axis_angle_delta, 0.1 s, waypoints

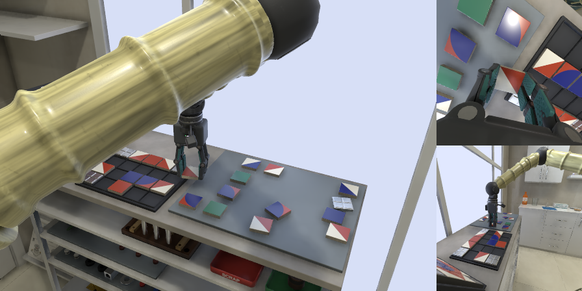R 761 -395 56, 0 0 -100, 6 100 0, 47. Camera -93 -598 630, 86 13 -50, 15 -99 1

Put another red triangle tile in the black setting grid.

position: 0.4 4.2 0.0; rotation: 0.00 0.00 -1.00 9.0; gripper: 4.1
